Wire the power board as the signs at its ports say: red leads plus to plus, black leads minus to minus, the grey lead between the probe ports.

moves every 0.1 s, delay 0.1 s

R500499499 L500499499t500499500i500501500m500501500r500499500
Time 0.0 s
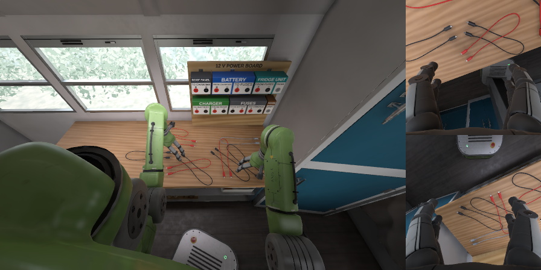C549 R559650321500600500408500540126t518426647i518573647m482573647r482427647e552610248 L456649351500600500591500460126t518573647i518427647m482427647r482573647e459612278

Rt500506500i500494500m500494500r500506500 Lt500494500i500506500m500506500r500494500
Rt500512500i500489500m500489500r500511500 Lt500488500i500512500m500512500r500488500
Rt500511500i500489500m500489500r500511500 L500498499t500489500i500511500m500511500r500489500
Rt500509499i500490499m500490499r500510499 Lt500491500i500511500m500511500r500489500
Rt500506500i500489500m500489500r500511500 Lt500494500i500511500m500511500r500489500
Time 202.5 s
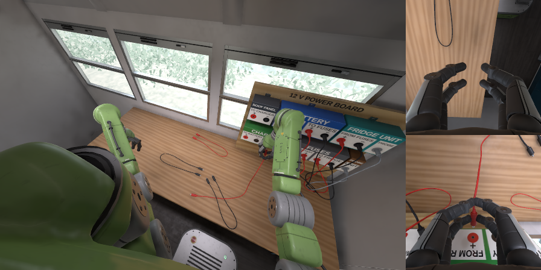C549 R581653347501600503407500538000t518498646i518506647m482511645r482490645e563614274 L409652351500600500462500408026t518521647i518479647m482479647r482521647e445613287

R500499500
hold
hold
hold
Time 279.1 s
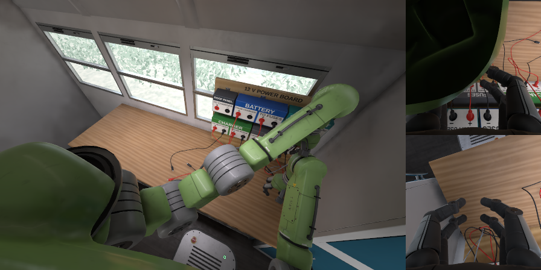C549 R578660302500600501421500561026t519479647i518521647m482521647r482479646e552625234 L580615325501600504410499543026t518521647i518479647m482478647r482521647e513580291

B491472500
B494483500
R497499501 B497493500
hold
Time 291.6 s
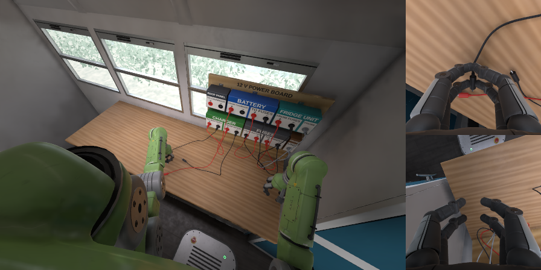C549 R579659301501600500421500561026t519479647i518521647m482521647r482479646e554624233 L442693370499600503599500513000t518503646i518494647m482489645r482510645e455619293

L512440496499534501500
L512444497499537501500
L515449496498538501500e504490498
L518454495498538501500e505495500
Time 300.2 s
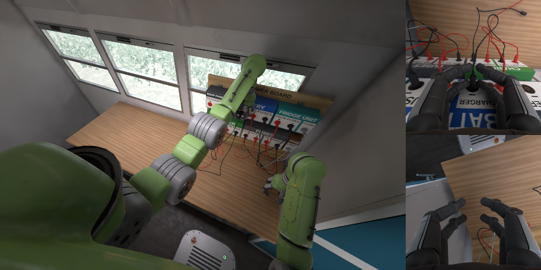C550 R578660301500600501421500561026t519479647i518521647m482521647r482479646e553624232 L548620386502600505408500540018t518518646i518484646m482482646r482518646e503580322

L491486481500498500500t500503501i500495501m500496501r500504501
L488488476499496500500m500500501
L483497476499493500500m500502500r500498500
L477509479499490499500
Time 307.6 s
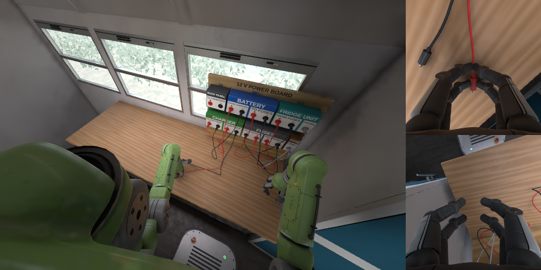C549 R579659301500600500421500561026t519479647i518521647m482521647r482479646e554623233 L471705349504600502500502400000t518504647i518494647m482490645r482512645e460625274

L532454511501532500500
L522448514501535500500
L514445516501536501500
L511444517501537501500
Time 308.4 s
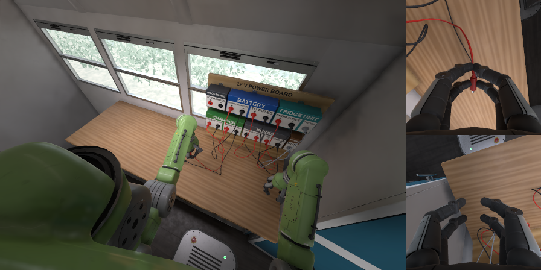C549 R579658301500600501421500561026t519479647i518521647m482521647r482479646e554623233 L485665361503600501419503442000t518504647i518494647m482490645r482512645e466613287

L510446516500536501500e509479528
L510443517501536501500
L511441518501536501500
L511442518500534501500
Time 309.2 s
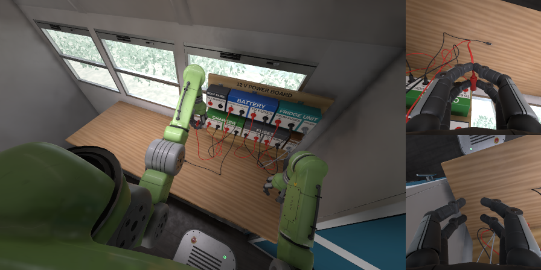C549 R579658301501600501421500561026t519479647i518521647m482521647r482479646e554623233 L495622379500600500405500532000t518504647i518494647m482490645r482512645e475586312

L515491533501507500500e512487533
L512497527e510492525
L508501518e507497517
L505501511
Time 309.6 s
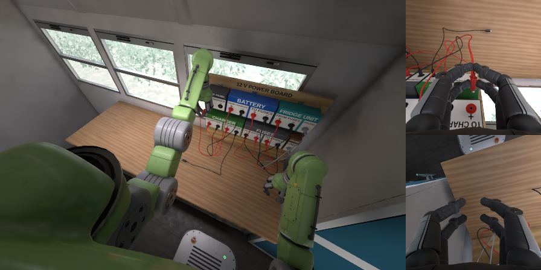C550 R579659301500600501421500561026t519479647i518521647m482521647r482479646e553623232 L500619391500600499409500541000t518504647i518494647m482490645r482512645e479581322

L502500505
L501500501
L500500500
L500500500
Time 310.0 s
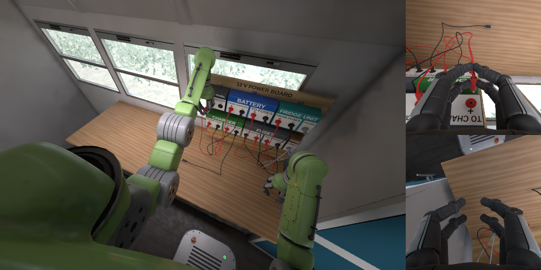C549 R579658301500600501421500561026t519479647i518521647m482521647r482479646e553623233 L502619394500600500409500540000t518505647i518494647m482490645r482512645e479581324

L500499500
hold
hold
hold
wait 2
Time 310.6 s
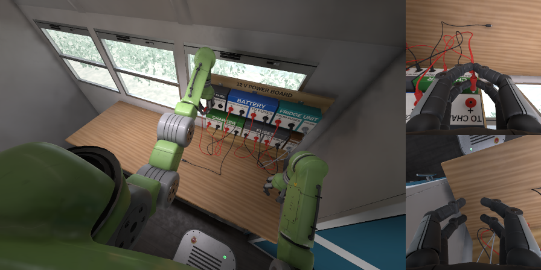C550 R579658301500600501421500561026t519479647i518521647m482521647r482479646e553623233 L502619394500600500408500540000t518505647i518494647m482490645r482512645e479581324

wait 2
L503500502498500500500
L506500506497500501500
L508499509497500502500
L507499509497500502500
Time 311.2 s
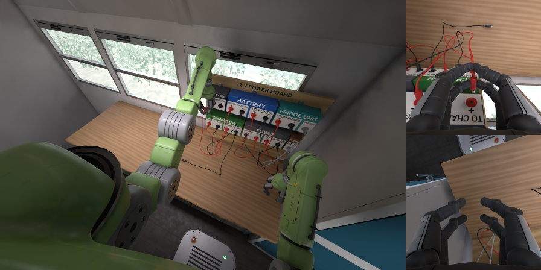C549 R579658301501600501421500561026t519479647i518521647m482521647r482479646e554623233 L503620396499600497408500540000t518505647i518494647m482490645r482512645e481578328

L506499509
L505499508
L503499506
L502498505
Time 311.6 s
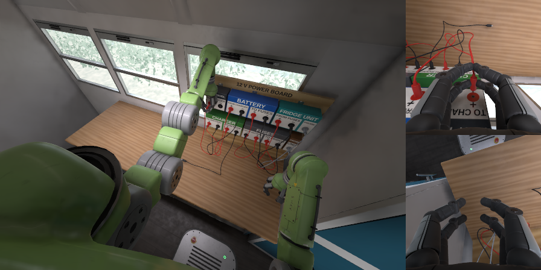C550 R579658301500600501421500561026t519479647i518521647m482521647r482479646e553623232 L506620401498600494408500540000t518505647i518494647m482490645r482512645e483575333

L501498504
L502499504
L502500503501500499500
L503499504503499498500
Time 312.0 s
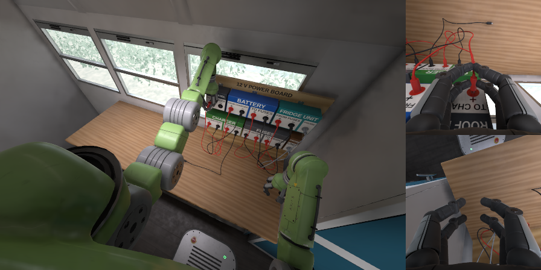C549 R579658301500600501421500561026t519479647i518521647m482521647r482479646e554623233 L507620403498600495408500540000t518505647i518494647m482490645r482512645e484574335

L503500505505499498500
L503500507507500497500
L504499508507500497500
L504499508506500497500
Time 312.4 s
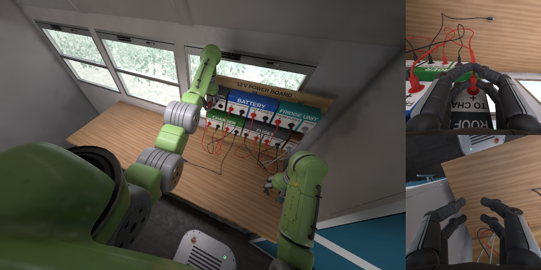C549 R579658302501600501421500561026t519479647i518521647m482521647r482479646e554623234 L508620405501600501408500540000t518505647i518494647m482490645r482512645e484579335

L503499506504500498500
L503499506
L503499505500500500500
L502498504499500500500
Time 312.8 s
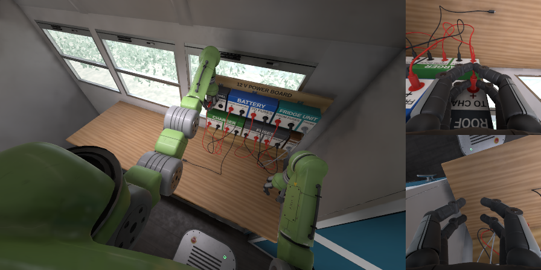C549 R579658302501600501421500561026t519479647i518521647m482521647r482479646e554623235 L508620406502600505408500540000t518505647i518494647m482490645r482512645e484581335

L502499504499500500500
L502499503499499500500
hold
hold
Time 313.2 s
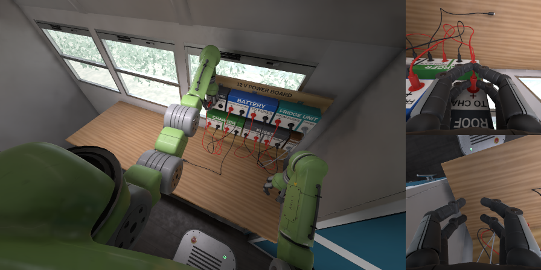C549 R579658302501600501421500561026t519479647i518521647m482521647r482479646e554623234 L508620406501600502408500540000t518505647i518494647m482490645r482512645e484579335

L501499501
L500499500
L500499499
L500499498
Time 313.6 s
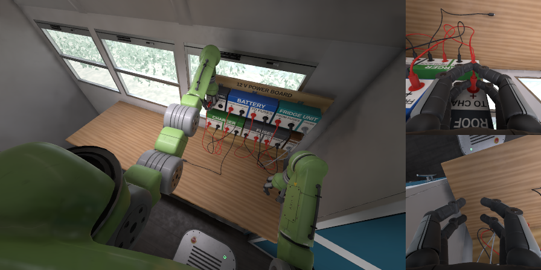C549 R579658301500600501421500561026t519479647i518521647m482521647r482479646e554623234 L508620405501600502408500540000t518505647i518494647m482490645r482512645e483579333

L500499497
hold
hold
hold
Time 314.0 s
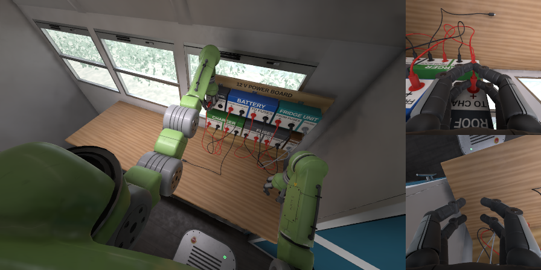C550 R579658301500600500421500561026t519479647i518521647m482521647r482479646e554623232 L507620404501600502408500539000t518505647i518494647m482490645r482512645e483579332

Lt501463471i500550453m500547460r500451461
L499498498t501482487i500530478m500529482r500469482
L499497497t500507498i500499496m500501498r500497498
L499496497t500516500i500485499m500489501r500509501
L498492493t500516501i500483500m500489501r500510501
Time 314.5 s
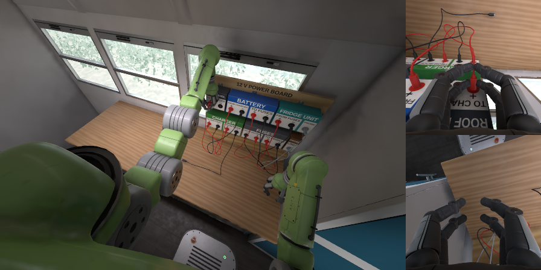C550 R579658301500600500421500561026t519479647i518521647m482521647r482479646e553623232 L507620404501600502408500539005t518512645i518491645m482487645r482514646e482579331

L495488487m500489501r500510501
L490486477500498500500t500503501i500495501m500496501r500504501
L485487467499494500500t500499500r500500501
L482494459499488499500i500501500m500501500r500499500
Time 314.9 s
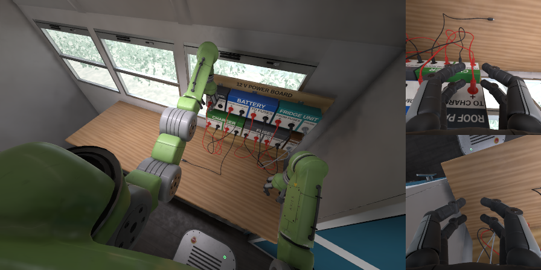C550 R579658301500600500421500561026t519479647i518521647m482521647r482479646e553623232 L503614394502600503406501534028t518522647i518478646m482478647r482522647e480578324

L479503456498484499500i500501500
Re501499502 L479516460498481499500m500501500e485517466
L479528469497478499500
L480543479497474499500
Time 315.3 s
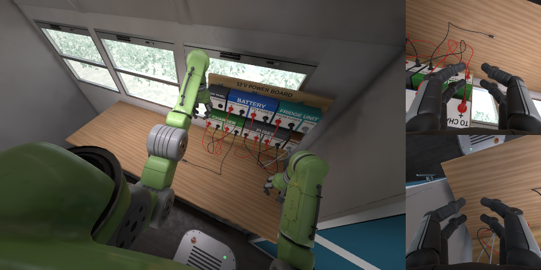C549 R579658301500600501421500561026t519479647i518521647m482521647r482479646e554622233 L494621380503600502400503506027t518521647i518479646m482479647r482521647e473584310

L481551487497470499500
L483557491496467499500
L483558493496466498500
L483558493497466499500
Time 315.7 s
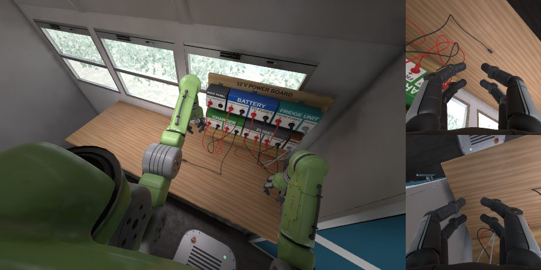C549 R579658301500600500421500561026t519479647i518521647m482521647r482479646e554622233 L487645376505600499409504459027t518521647i518479646m482479647r482521647e469597303

L483557493497467499500
L483557493497468499500
L483558493498469499500
L483556493498472500500
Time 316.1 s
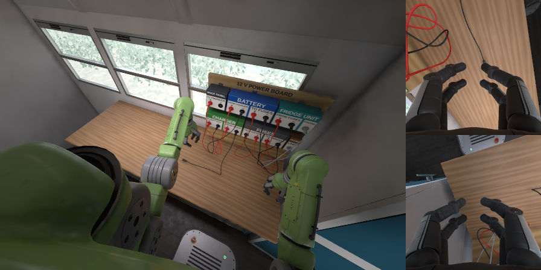C549 R579658301500600501421500561026t519479647i518521647m482521647r482479646e554622233 L481667374507600497432503426027t518521647i518479646m482479647r482521647e465607299

L483554493498476500500
L484548494498481500500
L485542493499486500500
L487533494500492500500
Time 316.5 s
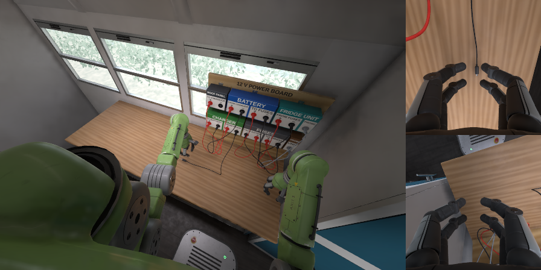C549 R579658301500600501421500561026t519479647i518521647m482521647r482479646e554622233 L474687372508600496456500410027t518521647i518479646m482479647r482521647e463615298

L489525495
L492517497
L496511497
L498505498
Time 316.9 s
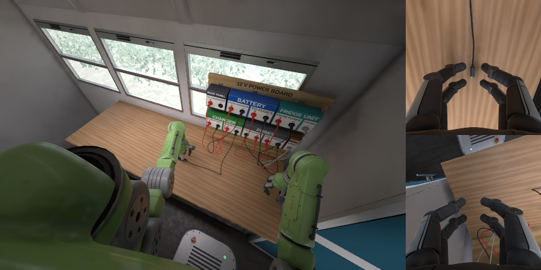C549 R579658301500600501421500561026t519479647i518521647m482521647r482479646e554622233 L471696370508600496459500409027t518521647i518479646m482479647r482521647e462618297

L499502499
hold
hold
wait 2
L501506499
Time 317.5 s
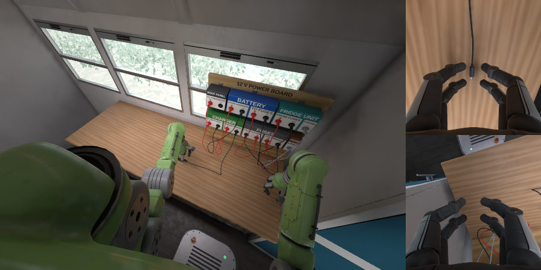C549 R579658301500600501421500561026t519479647i518521647m482521647r482479646e554622233 L471697370508600496459500409027t518521647i518479646m482479647r482521647e461619297

L502512499
L503516499
L503515500
L502516499
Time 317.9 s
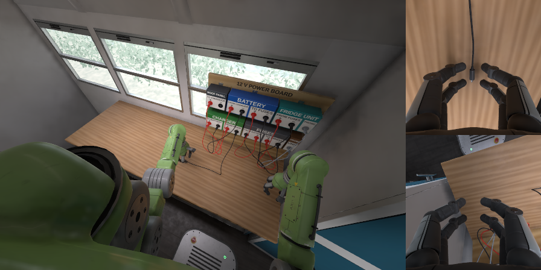C549 R579658301500600501421500561026t519479647i518521647m482521647r482479646e554622233 L472702370508600496459500409027t518521647i518479646m482479647r482521647e462621298

L501515499
L500512499
L499508499t500497500i500502500m500503500r500497500
L500504499t500495500i500505500m500505500r500495500
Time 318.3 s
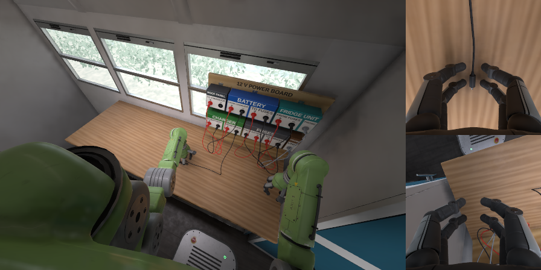C549 R579658301500600501421500561026t519479647i518521647m482521647r482479646e554622233 L472708370508600496459500409026t518521647i518479646m482479647r482521647e462622299

L500502499t500495500m500505500r500495500
L500501499t500495500i500505500m500505500r500495500
L500501499t500495500i500505500m500505500r500495500
Lt500495500i500505500m500506500r500495500
